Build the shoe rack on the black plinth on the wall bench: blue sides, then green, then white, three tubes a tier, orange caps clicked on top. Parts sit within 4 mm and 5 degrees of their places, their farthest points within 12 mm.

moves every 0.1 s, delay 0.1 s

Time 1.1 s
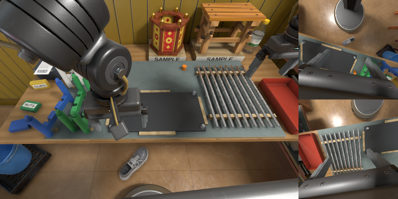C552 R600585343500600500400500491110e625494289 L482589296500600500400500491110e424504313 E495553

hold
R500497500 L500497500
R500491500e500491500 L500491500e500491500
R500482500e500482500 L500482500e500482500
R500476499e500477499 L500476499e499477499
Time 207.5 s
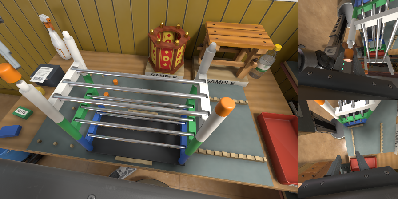C554 R584551298485598489507512599044e631485252 L432548301545580459567500574027e358509282 E509554

L500500500
L499501501
hold
L499501500
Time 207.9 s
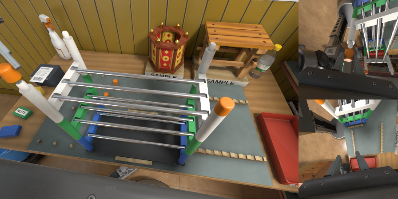C554 R584551298485598489507512599044e631485252 L432549301545580460567500574027e358509282 E509554

hold
hold
hold
L501505500
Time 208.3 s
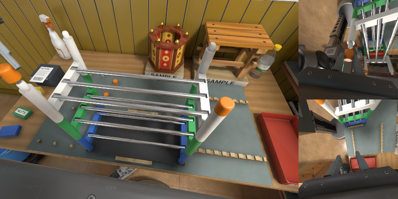C554 R584551298485598489507512599044e631485252 L432549301545580460567500574027e358510282 E509554

L501511501
L500515501
L500515500
L500514499e496507498
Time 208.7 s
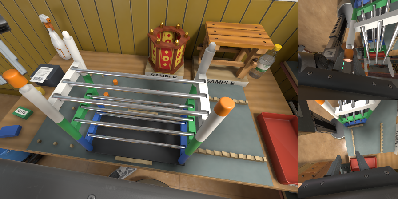C554 R584551298485598489507512599044e631485252 L432554302545580459567500574027e357512283 E509554

L501514499e496506498
L501513499
L501513499
L500513499
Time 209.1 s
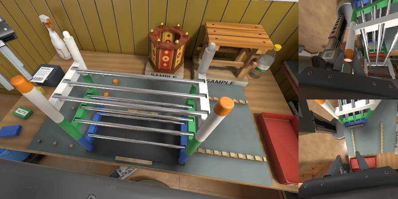C554 R584551298485598489507512599044e631485252 L432557302545580460567499574027e356514283 E509554

L499513500
hold
hold
L498506501
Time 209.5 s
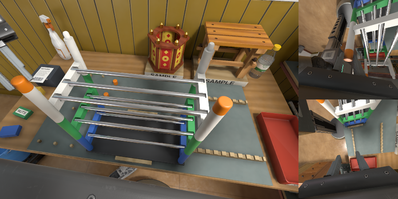C554 R584551298485598489507512599044e631486252 L432557302545579460567499574027e355515283 E509554

L498500501
L498498501
L499497500
hold
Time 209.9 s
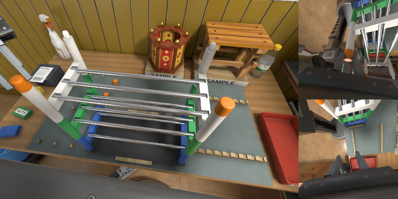C554 R584551298485598489507512599044e631485251 L432557302545579459567500574027e356514282 E509554

hold
hold
hold
L499502500
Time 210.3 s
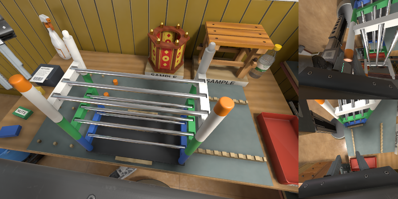C554 R584551298485598489507512599044e631485252 L432556302545580459567500574027e356514283 E509554

L499504500501500500518
hold
L500501500500500500500
hold
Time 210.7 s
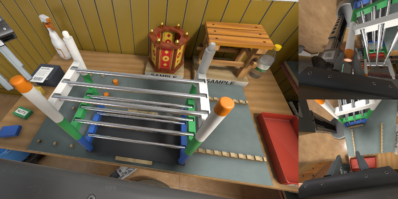C554 R584551298485598489507512599044e631485252 L432557302545580460567499574027e356514283 E509554

hold
hold
hold
hold
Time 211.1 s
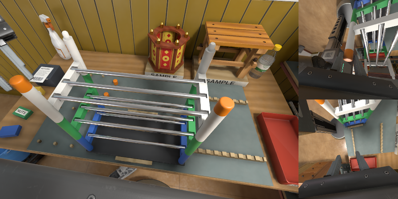C554 R584551298485598489507512599044e631485252 L432557302545580460567500574039e356514283 E509554

hold
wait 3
L500499500
L500490500
L501478502500499500500
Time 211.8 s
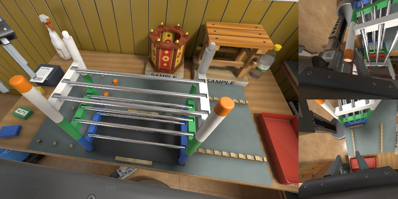C554 R584551298485598489507512599044e631485252 L432557302545580459567500574045e356514283 E509554

L502469511501495502500
L503467524501491503500e518466499
L504478543502483504500e519468502
L505493558503476505500e517481510
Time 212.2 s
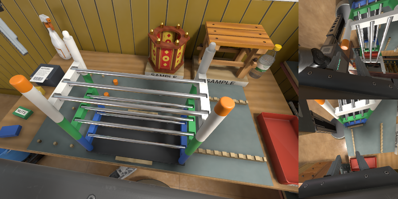C554 R584551298485598489507512599044e631485252 L433544309546581465559501580045e361505283 E509554

L505503567502473505500e514493518
L504506570502472503500e513499521
L504507571502471501500e511503522
L504507569502471500500e510505521
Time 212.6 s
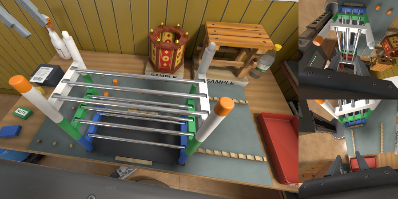C554 R584551298485598489507512599044e631485251 L435545336551585486525501597045e368500289 E509554

L505507568502471498500e509511524
L506510568502471496500e508516525
L505521564502473495500e504521523
L503534556501477494500e499526520
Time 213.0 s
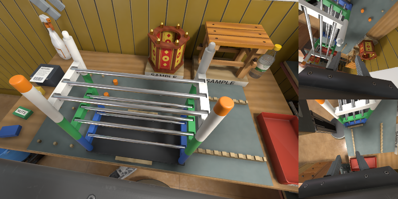C554 R584551298485598489507512599044e631485252 L437548365555583509484499599045e372503299 E509554

L502548542501483495500
L501558526501489496500
L500563511501494498500
L500565503e489533504
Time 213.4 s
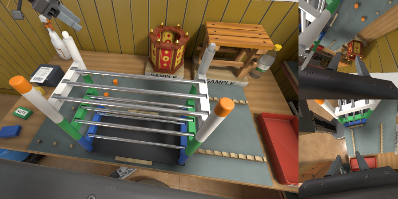C554 R584551298485598489507512599044e631485251 L438569380556580521464500593045e372515307 E509554

L500565499e492530504
L500566499e494530505
L500565499e496531506
L500566499e498531507
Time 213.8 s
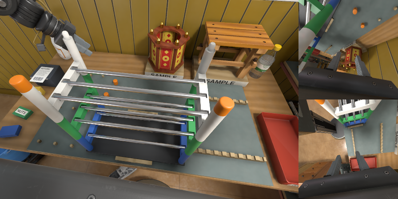C554 R584551298485598489507512599044e631485252 L438596381556580522463500593045e369528310 E509554

L500565499e502531509
L500565499e503531509
L500566499e505533510
L500564500e508533512
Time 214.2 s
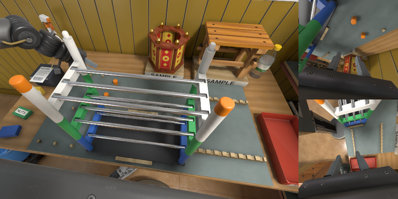C554 R584551298485598489507512599044e631485252 L438623380556580522463500593045e370540313 E509554

L499563500e511533510
L499561500e512534509
L499549499e511529508
L500532499e508520505
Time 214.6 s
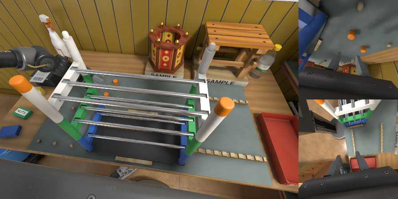C554 R584551298485598489507512599044e631485252 L438649380556580522463500593045e374555318 E509554

L500515499e504508502
Le501502500
hold
hold
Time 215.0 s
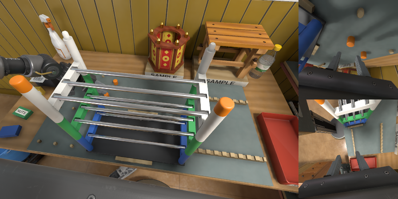C554 R584551298485598489507512599044e631485252 L438655380556580523463500593045e377560319 E509554

L500508501
L500516501
L500523500
L500525500
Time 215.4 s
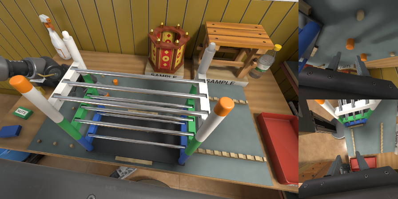C554 R584551298485598489507512599044e631485252 L438660380556580522463500593045e378562320 E509554

L500524499
L500519500
L500511500
hold
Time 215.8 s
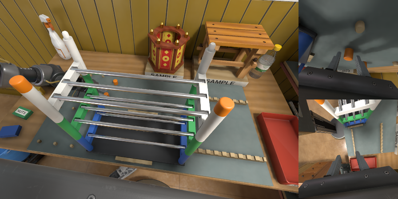C554 R584551298485598489507512599044e631485252 L438669380556580522463500593045e381569321 E509554

L500500499500499500500
L500499499500499500460
L500499500500500500460
L500500500500500500460
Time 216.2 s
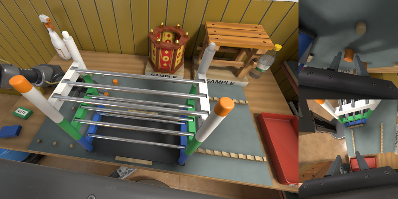C554 R584551298485598489507512599044e631485252 L438669380556580523462500593033e381570321 E509554

L500500500
hold
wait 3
L500489500
L500476500
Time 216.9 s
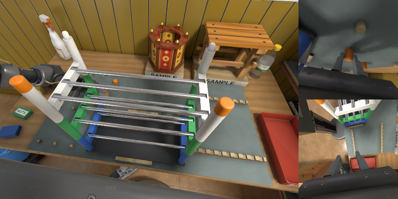C554 R584551298485598489507512599044e631485252 L438669380556580523462500593027e381570321 E509554

L500458500e487470496
L500446499e485464495
L500437500e484460491
L500436500e485463491
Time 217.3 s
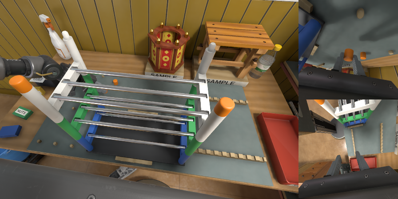C554 R584551298485598489507512599044e631485252 L438653380556580523462500592027e376559319 E509554

L500434500e488463489
L500435500
L501435500
L501436500
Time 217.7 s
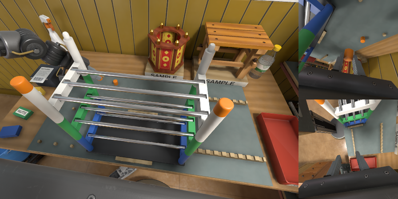C554 R584552298485598489507512599044e631486252 L438627380556580523462500592027e370544314 E509554

L501434500e496470490
L500434500e499468491
L500434500e502468492
L501435499500501500500e504469493
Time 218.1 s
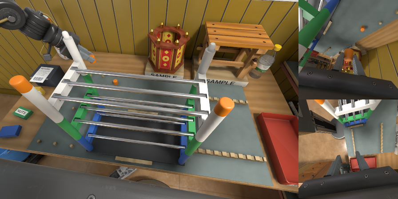C554 R584551298485598489507512599044e631485252 L438599380556580523462500592027e368531310 E509554

L501435494500504500500e505468492
L501437487499508501500
L502439478499514502500
L502442470499519502500
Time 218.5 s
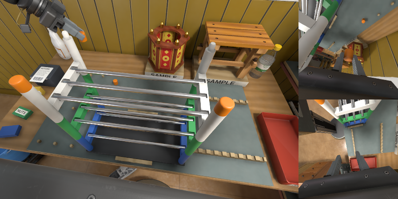C554 R584551298485598489507512599044e631485252 L438571378557580520467500594027e370518306 E509554

L503447462499523501500
L503453457499527500500
L502466458499526499500e510472489
L502481464499522498500e506481490
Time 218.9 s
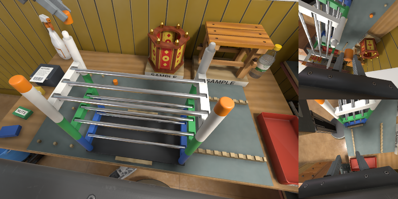C554 R584551298485598489507512599044e631485252 L439549363559581501498500600027e373505302 E509554

L501500477500515498500
L501514489500508499500
L500513497
L499506500
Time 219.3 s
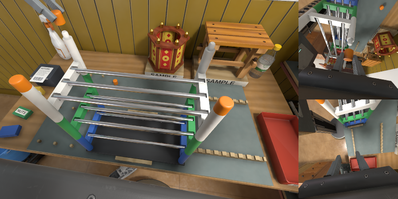C554 R584551298485598489507512599044e631485252 L439547352559580488521500598027e374502300 E509554

hold
hold
hold
hold
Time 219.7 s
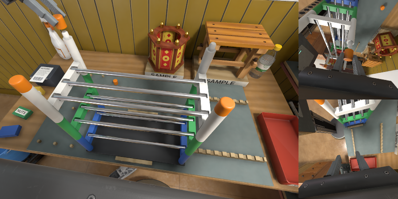C554 R584551298485598489507512599044e631485252 L439548352559580487521500598027e373502300 E509554

L500506500
L500511500
L500515500
L500516500
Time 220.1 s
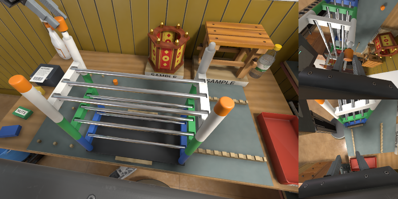C554 R584551298485598489507512599044e631485252 L439550352559580488521500598027e372504300 E509554

L500515499
L500514499
L501513499
L501513500
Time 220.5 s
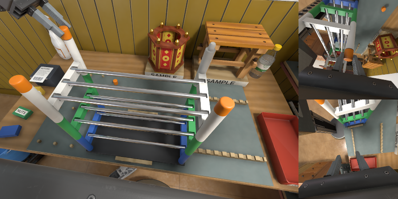C554 R584551298485598489507512599044e631485252 L440556352559580488521500598027e370508301 E509554

L500513500
hold
L499513500
hold
